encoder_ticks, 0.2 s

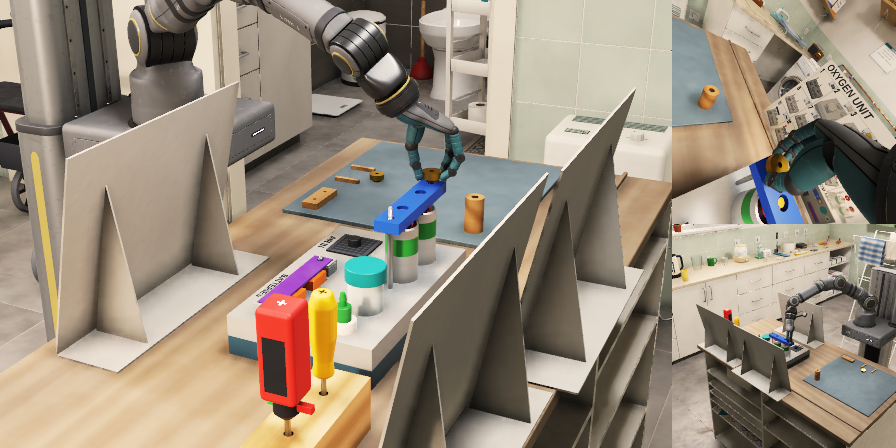R joints 35 52 20 60 19 49 -64, 626 -150 181, 0 1 -100, 88 48 0, 20, tips 12 21 105, 20 53 106, 5 54 105. Torso joints 583. Base. Camera 1119 -1451 689, -41 82 -39, 90 44 -1
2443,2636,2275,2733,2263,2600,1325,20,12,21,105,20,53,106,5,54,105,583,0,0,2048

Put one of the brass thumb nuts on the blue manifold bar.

2347,2530,2150,2886,2253,2414,1610,5,14,40,100,18,42,103,5,47,102,582,0,0,2048
